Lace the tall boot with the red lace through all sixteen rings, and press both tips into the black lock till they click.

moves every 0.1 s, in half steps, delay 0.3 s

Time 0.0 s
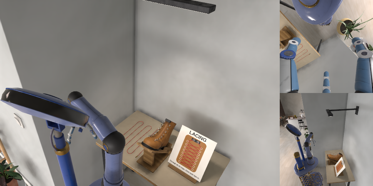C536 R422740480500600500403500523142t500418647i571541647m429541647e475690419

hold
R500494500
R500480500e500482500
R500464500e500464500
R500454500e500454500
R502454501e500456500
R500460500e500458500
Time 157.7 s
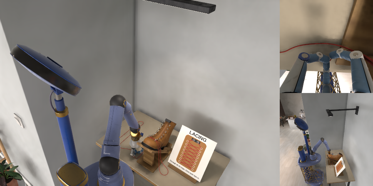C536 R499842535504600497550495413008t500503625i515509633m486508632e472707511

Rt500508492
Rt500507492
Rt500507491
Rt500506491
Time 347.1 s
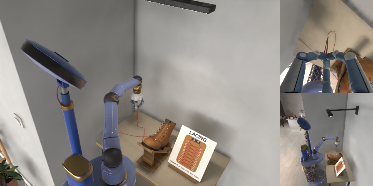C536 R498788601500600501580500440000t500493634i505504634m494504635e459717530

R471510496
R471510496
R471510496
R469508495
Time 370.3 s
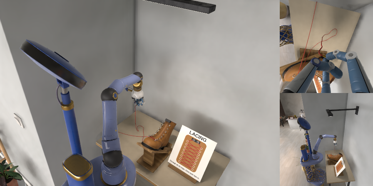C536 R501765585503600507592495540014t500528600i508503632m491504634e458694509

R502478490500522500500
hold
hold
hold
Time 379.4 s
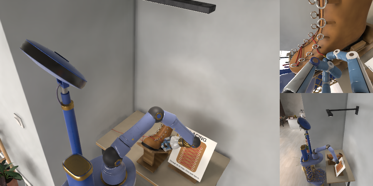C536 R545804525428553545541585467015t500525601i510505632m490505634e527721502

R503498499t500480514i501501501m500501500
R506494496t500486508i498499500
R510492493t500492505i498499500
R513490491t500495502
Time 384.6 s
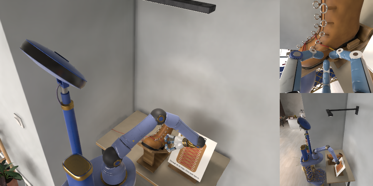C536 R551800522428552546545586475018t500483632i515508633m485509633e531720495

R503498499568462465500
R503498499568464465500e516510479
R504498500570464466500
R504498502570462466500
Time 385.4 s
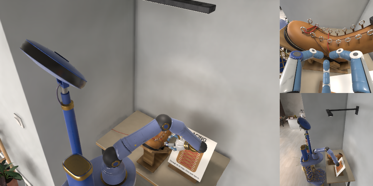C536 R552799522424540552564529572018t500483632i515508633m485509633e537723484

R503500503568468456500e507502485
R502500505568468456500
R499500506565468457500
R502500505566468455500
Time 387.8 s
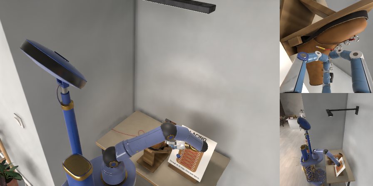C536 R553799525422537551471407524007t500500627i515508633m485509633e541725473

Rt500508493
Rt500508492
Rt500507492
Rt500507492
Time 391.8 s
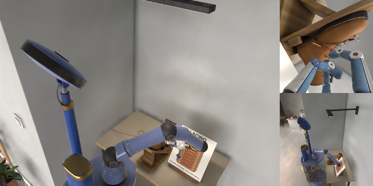C536 R553799525422537551471407524025t500527598i515508633m485509633e541725473

hold
Rt500501502
Rt500500502
hold
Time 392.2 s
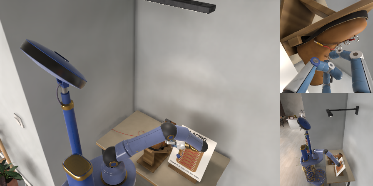C536 R553799525422537551471407524025t500527598i515508633m485509633e541725473

Rt500499499
Rt500499499
Rt500499499
Rt500500499
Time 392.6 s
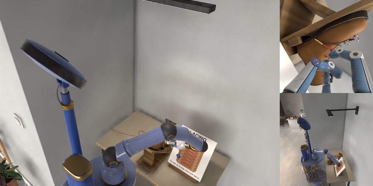C536 R553799525422537551471407524025t500528600i515508633m485509633e541725473

hold
hold
Rt500500501
hold
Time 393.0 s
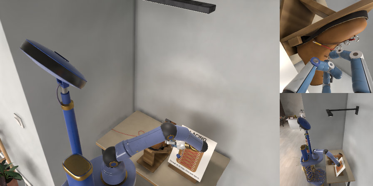C536 R553799525422537551471407524024t500527598i515508633m485509633e541725473

Rt500501502
hold
Rt500500498
Rt500499499
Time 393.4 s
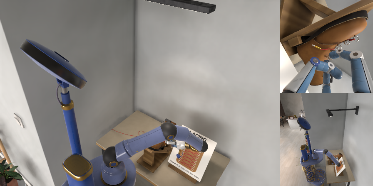C536 R553799525422537551471407524025t500527599i515508633m485509633e541725473

Rt500499499
Rt500499499
Rt500500499
Rt500501500
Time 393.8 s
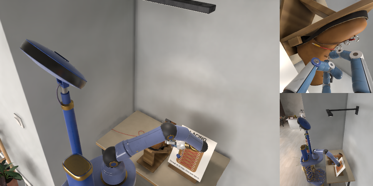C536 R553799525422537551471407524025t500527598i515508633m485509633e541725473

Rt500501501
Rt500501502
Rt500500502
hold
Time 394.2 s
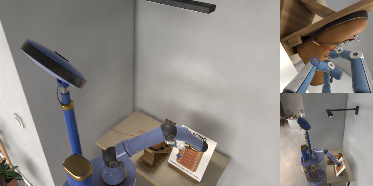C536 R553799525422537551471407524025t500527598i515508633m485509633e541725473

Rt500499499
hold
hold
Rt500500499
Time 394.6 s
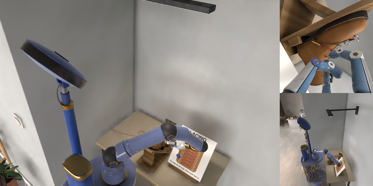C536 R553799525422537551471407524025t500527600i515508633m485509633e541725473

hold
hold
R497510501503502503500t500500501
R493526501506502507500
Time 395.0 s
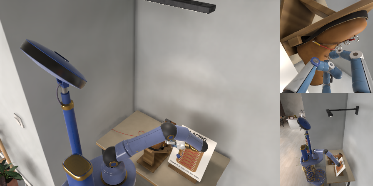C536 R553799525422537551471407524025t500527598i515508633m485509633e541725473

R490538502509502509500t500501502
R488542503510502511500
R488540503508502510500t500500498
R488540503508502510500t500499499
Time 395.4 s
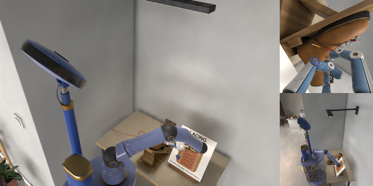C536 R552804525422532553475405520025t500527599i515508633m485509633e544730472

R487530505506502507500
R485516509t500499499
R488504508t500500499
R494500504500500500500t500501500
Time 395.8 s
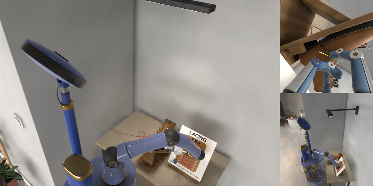C536 R549811526420523555482403515025t500527598i515508633m485509633e547738471

hold
Rt500501502
Rt500500502
hold
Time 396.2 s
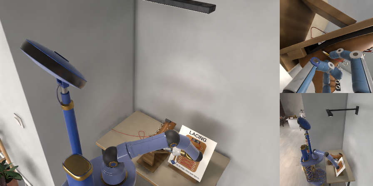C536 R548812527420523556482403514025t500527598i515508633m485509633e547738472

R497500501t500499499
Rt500499499
R497500501t500499499
R497502501t500500498
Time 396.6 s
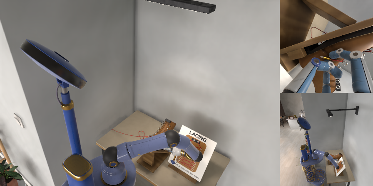C536 R548812527420523556482403515025t500528600i515508633m485509633e547738472

R497502503t500500499
hold
R500498500t500500501
Rt500501502
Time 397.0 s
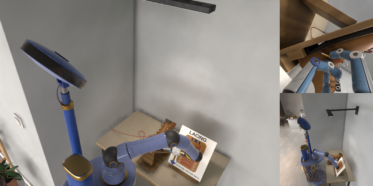C536 R547812527420523556482403514024t500527598i514508632m485509633e547738472

hold
hold
Rt500499499
hold
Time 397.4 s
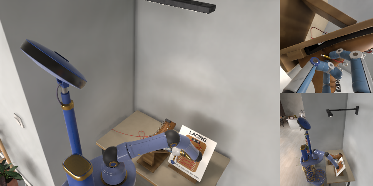C536 R547812527420523556482403514024t500527599i514508632m485509633e547738472

hold
Rt500500499
hold
hold
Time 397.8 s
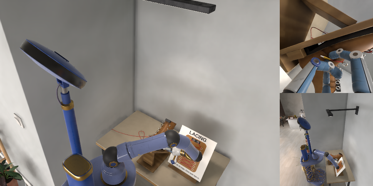C536 R547812527420523556482403515024t500527599i514508632m485509633e547738472

Rt500500501
hold
Rt500501502
hold
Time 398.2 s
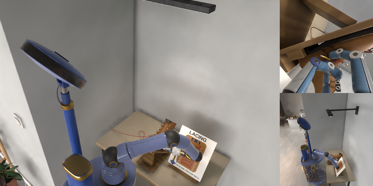C536 R547812527420523556482403515024t500527598i514508632m485509633e547738472

Rt500500499
Rt500499499
hold
Rt500499499
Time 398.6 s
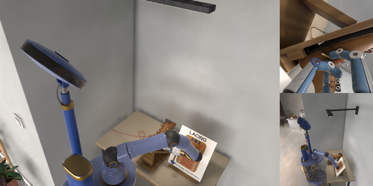C536 R547812527420523556482403515025t500528600i514508632m485509633e547738472

Rt500500499
hold
Rt500501501
hold
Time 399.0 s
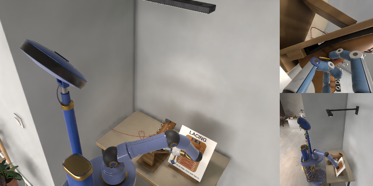C536 R547812527420523556482403515024t500527598i514508632m485509633e547738472

Rt500501502
hold
Rt500499499
Rt500499499
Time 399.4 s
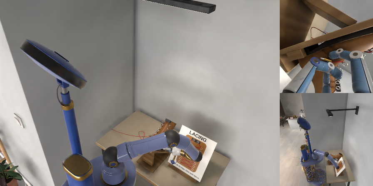C536 R547812527420523556482403515024t500527599i514508632m485509633e547738472

hold
Rt500500499
hold
Rt500501500
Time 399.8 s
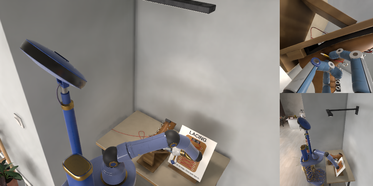C536 R547812527420523556482403515024t500527598i514508632m485509633e547738472

Rt500500501
Rt500500502
Rt500500502
hold
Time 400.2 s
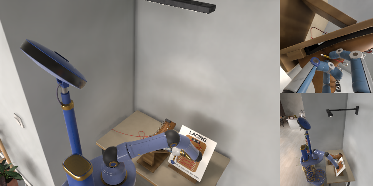C536 R547812527420523556482403515025t500527598i514508632m485509633e547738472

Rt500500498
Rt500499499
Rt500499499
Rt500499499
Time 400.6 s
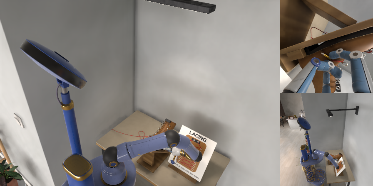C536 R547812527420523556482403515025t500527600i514508632m485509633e547738472

Rt500500499i497498501m503498501
hold
Rt500501501i496498501m504498501
Ri496498501m504497499
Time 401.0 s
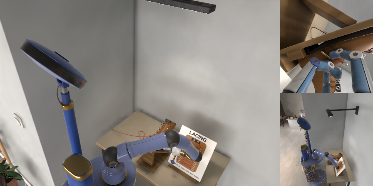C536 R547812527420523556482403515023t500526598i514508632m485509633e547738472

Rt500501502i496498501m505497498
Ri496498501m505497498
Rt500499499i496498500m505497498
Rt500499499i496499499m505497498
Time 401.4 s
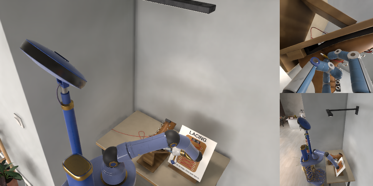C536 R547812527420523556482403514018t500527599i510505633m489506633e547738472

Rm505498497
Rt500500499
Rm505499497
Ri497500499
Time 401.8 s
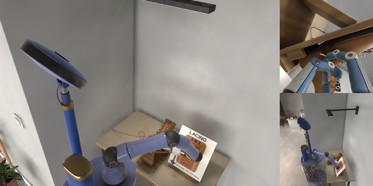C536 R547812527420523556482403514013t500527598i507503634m491504633e547738472

Rt500500501
hold
R502498501
R506496496
R510494493
R510492493
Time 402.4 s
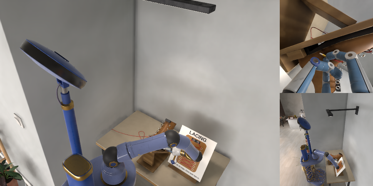C536 R547812527420523556482403515013t500527599i507503634m492504633e547738472

R507492494
hold
hold
hold
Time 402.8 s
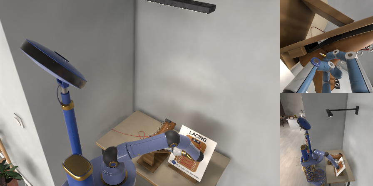C536 R549811526420523556482403515013t500527599i507503634m492504633e547738471

R506488496492498490500
R512474492482496477500
R514460489472494465500
R512452488463494459500
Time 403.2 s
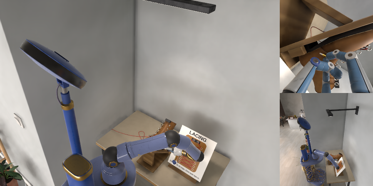C536 R550810525421526555480404517013t500527599i507503634m492504633e546736471

R500442496457492454500
R486434502454492451500
R474428510450492449500
R464428512449490453500
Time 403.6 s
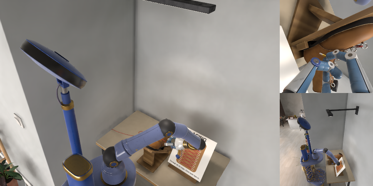C536 R552799523434565538449424541013t500527599i507503634m492504633e535715476

R452434520446490458500
R440444526447490467500
R429456532448492474500
R423466535450492480500
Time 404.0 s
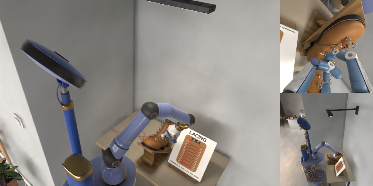C536 R543786526458591506428463558013t500527599i508503634m492504633e510694484

R421480539455494484500
R425492541461496489500
R432510540478498495500
R442524537492498499500
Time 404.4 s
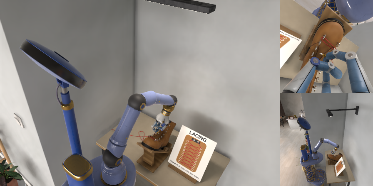C536 R530780531471593476422492562013t500527599i508503634m492504633e497690492

R467532520
R492538503
R514534489
R527524479
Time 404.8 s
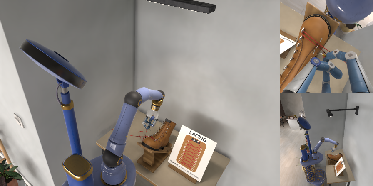C536 R518784538474590466421501562013t500527599i508503634m492504633e494692499

R530514476
R533506475e507502499
R533502475
R532500477
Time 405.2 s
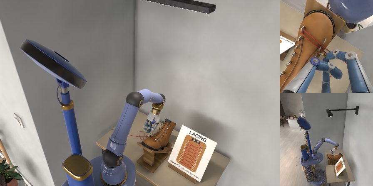C536 R523790534473590466421500562014t500527599i508503634m492504634e497694499

R534500478501500498500
R535502481504500495500
R535504491511500490500
R535506500517500486500
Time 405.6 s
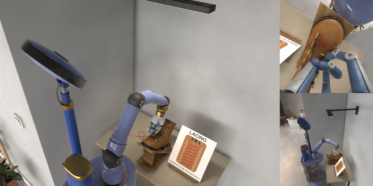C536 R530790529474591467422500562013t500527599i508503634m492504634e499694498

R535506505520500485500
R538506504523500488500
R543508493527502503500
R548510480529502519500
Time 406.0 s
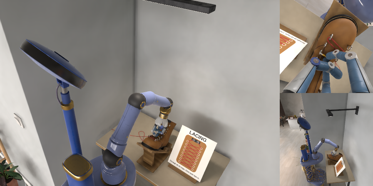C536 R538792529481595477422500562014t500527599i508503634m492504634e499692494

R555518470526500520500
R560524464522500514500
R567532453514502504500
R576534444506502496500
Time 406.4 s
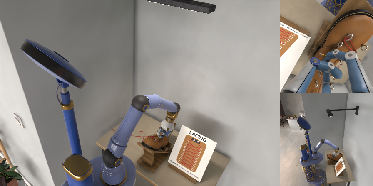C536 R548794526473596495423482561013t500527599i508503634m492504634e507694489

R582518436497502492500
R582500429491500491500
R580492429489500491500
R580490429487500490500
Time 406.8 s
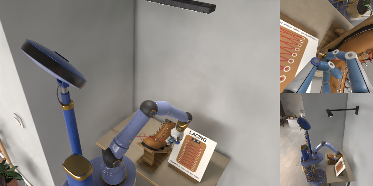C536 R563800515473596500423478561014t500527599i508503634m492504634e517699485

R580490429487498490500e529526498
R580490429486498492500
R579490430486500492500
R575490435487500490500
